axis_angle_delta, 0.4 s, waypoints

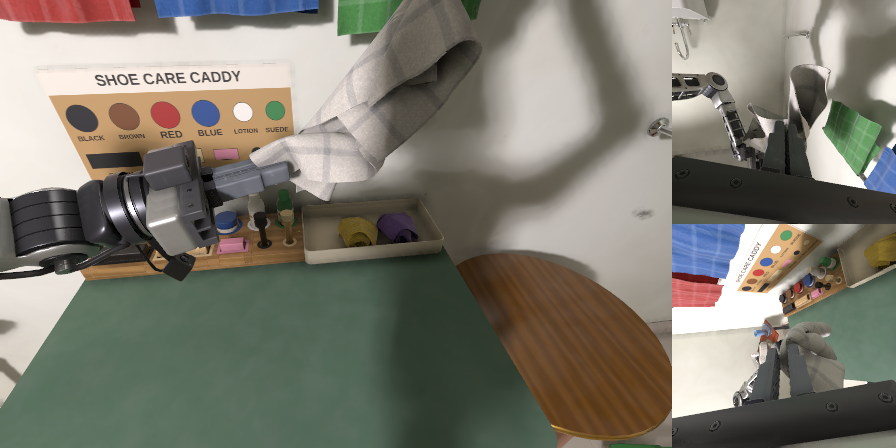R 436 -153 1271, 45 66 -60, -3 -66 -75, 12. L 440 -6 1105, 17 -98 12, 96 19 19, 2. Base. Head -10 37. Camera 125 -15 1265, 79 -14 -60, -17 -98 0

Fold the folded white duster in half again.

right position: -0.1 -2.0 -2.6; rotation: -0.99 0.12 0.02 0.7; gripper: 1.0
left position: 0.1 1.8 1.6; rotation: 0.83 -0.28 0.48 13.4; gripper: 0.3
base: 0.0 0.0 0.0
